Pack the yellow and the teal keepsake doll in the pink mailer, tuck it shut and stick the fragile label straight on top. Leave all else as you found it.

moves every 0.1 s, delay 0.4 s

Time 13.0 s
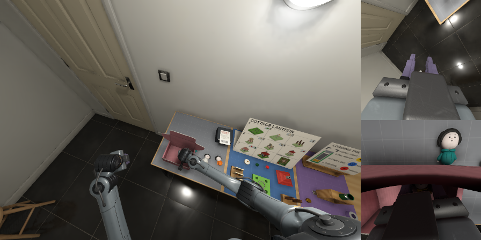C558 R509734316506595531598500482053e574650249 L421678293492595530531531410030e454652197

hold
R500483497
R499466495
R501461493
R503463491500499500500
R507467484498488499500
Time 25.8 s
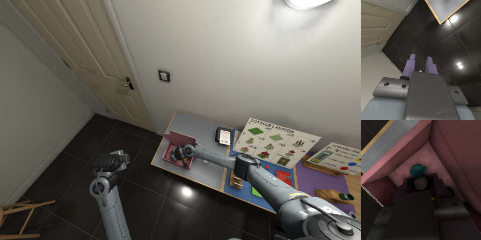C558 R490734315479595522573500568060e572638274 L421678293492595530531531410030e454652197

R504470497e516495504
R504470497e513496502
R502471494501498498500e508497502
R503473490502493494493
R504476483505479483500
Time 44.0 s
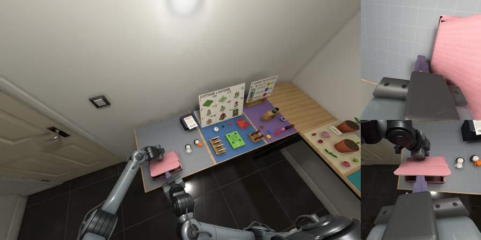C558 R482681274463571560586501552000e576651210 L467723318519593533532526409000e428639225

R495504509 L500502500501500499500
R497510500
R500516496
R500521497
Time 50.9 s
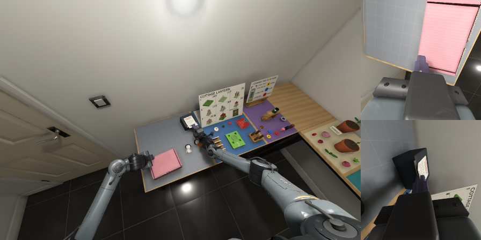C558 R526715370461534586485406531000e588639268 L452704302518592534538526411000e413640206

R498488502
R497475503e521489507
R496467498e528486506
R495465489e529487500
R486478474
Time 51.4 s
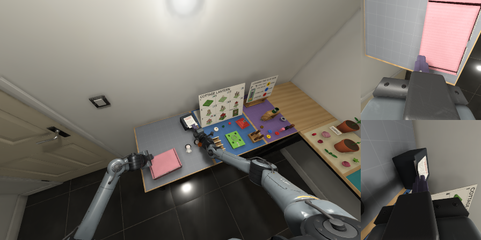C558 R526715370461534586485406531000e588639268 L452704302517592534538526411000e413640207

R476492462501500501500
R471501456
R472501456502500501500
R473500457
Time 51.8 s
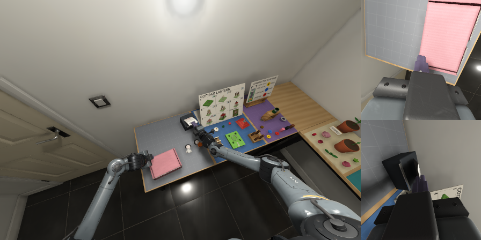C558 R524702368461534586485406531000e599634270 L452704302518592534538526411000e413640207

R472501456502501501500
R472502456 L500500500
R472502456501500501500
R473501457502500501500e481512483
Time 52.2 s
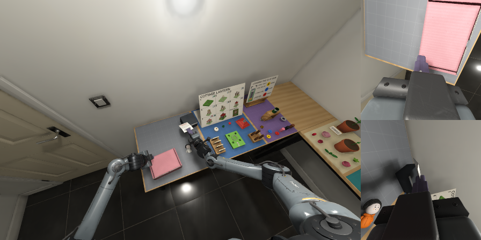C558 R512700348461532586486405529000e597639261 L452704302517592534538526411000e413640207

R472501456
R472501457501501501500
R472501456501501501500
R473501457
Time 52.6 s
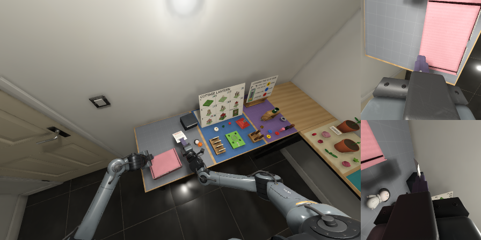C558 R499701328461530587487405527000e590646253 L452704302517592534538526411000e413640207

R473501458502500501500
R475501460
R478501464
R485500477
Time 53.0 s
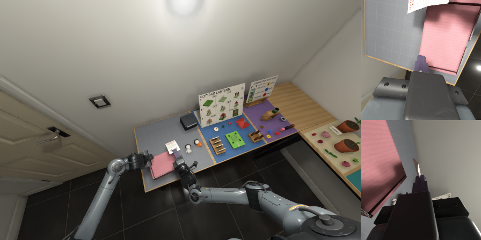C558 R488701311461528588489404526000e581650245 L452704302517592534538526411000e413640207

R492500489501500500500e490501495
R498500496e495500500
Re499500501
R500500500
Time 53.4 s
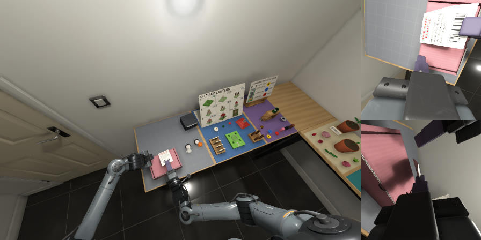C558 R477702293461527588490404524000e570653235 L452704302517592534538526411000e413640207

hold
R500502500 L502500501
R501510499 L512502505
R501519497 L523504510
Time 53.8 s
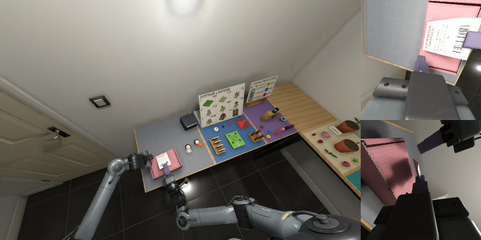C558 R475702290461526588490403523000e568653233 L452704302517592534538526411000e413640207

R502521496499501500500 L529506511
R502519495 L528506511
R502516495 L525508510
R502514496 L521511509
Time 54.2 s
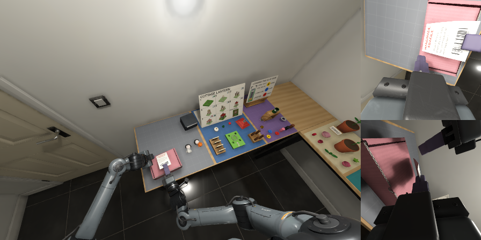C558 R475703290461526588490403524000e567653233 L454705303517592534538526411000e414641208

R501508497 L513517505500499500500
L504520501
L500517500
L500512500
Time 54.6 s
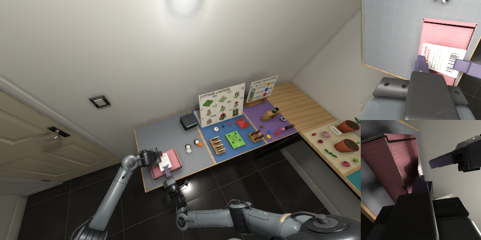C558 R476712288462526589490404524000e563653229 L466708308517592534538526411000e421642214

L500506500
hold
hold
R500500500500499500512
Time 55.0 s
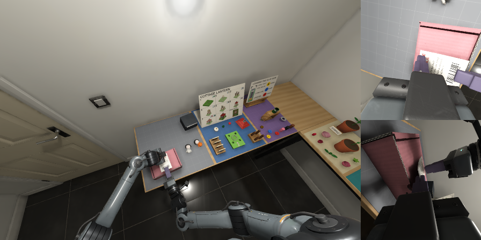C558 R476714287462526589490404524000e562653228 L470716309517592534539526412000e424642215

hold
hold
hold
hold
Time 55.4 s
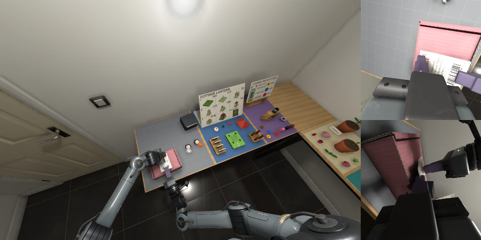C558 R476714287462526589490404524000e562653228 L470717309517592534539526412000e424642215

hold
R502498494
R506496486
R512493481500501500503 L501499498
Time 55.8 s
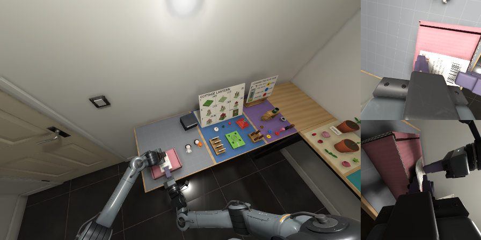C558 R476714288461526588490404524012e562653229 L470716309517592534539526412000e424642215

R516491482 L502492496
R520488486500500500513 L506492487
R526485494e534498495 L511498476
R530484499500500500523e538496494 L511506476
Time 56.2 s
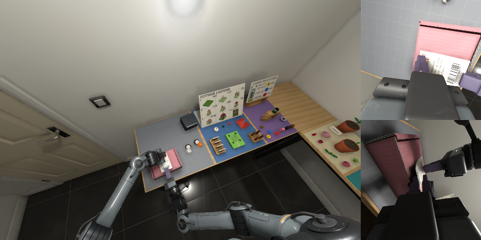C558 R478713284461527588490404524012e566653226 L470716309517592534539526412000e424642215

R531483501e537494497 L505511487
R529482504499500500511e537493500 L500508498
R528483506496500498500e536491505 L499504501
R528484507492500496512 L500500499
